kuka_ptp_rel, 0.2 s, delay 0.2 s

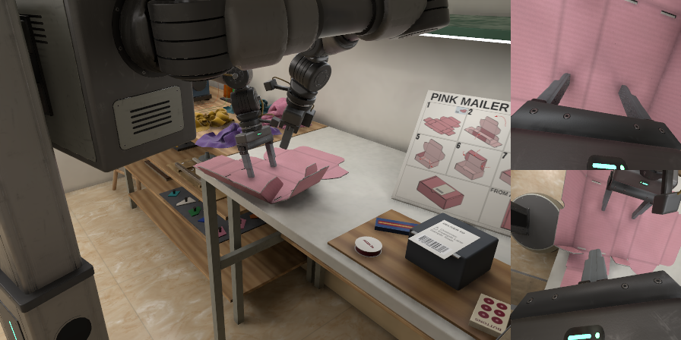R joints 95 27 -110 108 -51 1 57, 493 -95 150, 3 35 -94, 92 36 16, 0. L joints 75 10 -102 69 -56 2 54, 560 36 17, -2 -31 -95, -100 6 0, 90. Torso joints 787. Base. Camera -289 -658 526, 69 59 -42, 64 -77 -2

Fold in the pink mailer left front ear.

R: PTP_REL {A1 -3.97, A2 -4.09, A3 0.79, A4 -3.72, A5 0.06, A6 -2.87, A7 10.87}
R: GRIP(49.1)
L: PTP_REL {A1 2.13, A2 6.54, A3 0.20, A4 14.14, A5 -0.69, A6 -5.53, A7 5.41}
L: GRIP(48.9)
SET_torso({t1 1.9})
